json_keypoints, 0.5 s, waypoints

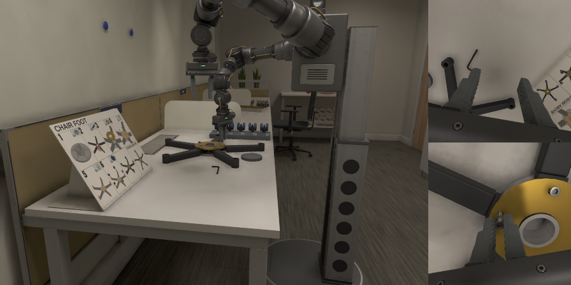R 464 -160 77, -1 -2 -100, 50 86 -2, 12. L 450 280 332, 0 0 -100, 89 46 0, 50. Base. Camera 142 1365 429, 23 -94 -24, -97 -24 0
{"right": {"points": [464.9, -158.0, 197.2, 456.1, -173.8, 77.5, 472.2, -146.1, 76.9]}, "left": {"points": [450.1, 279.9, 452.2, 481.3, 296.0, 332.3, 419.0, 264.1, 332.2]}, "base": [0.0, 0.0, 0.000]}

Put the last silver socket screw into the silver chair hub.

{"right": {"points": [464.9, -157.6, 175.6, 459.2, -168.1, 55.8, 469.3, -150.8, 55.5]}, "left": {"points": [450.2, 279.8, 452.1, 481.4, 295.9, 332.2, 419.1, 264.0, 332.1]}}
